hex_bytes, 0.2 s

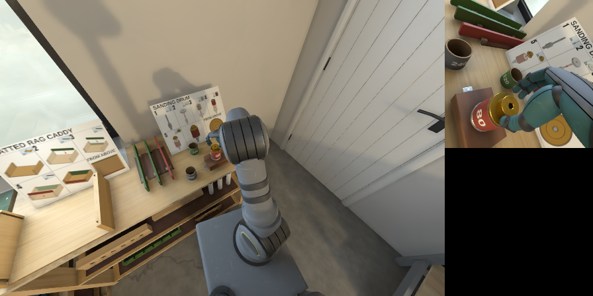R -39 580 504, 1 100 0, -90 1 43, 41, tips 12 12 105, 21 66 105, 5 66 105. Base. Camera 726, 0 77 64, 100 0 0

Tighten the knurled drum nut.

8047F680B8018003577E9800800800800800800800800800800800800
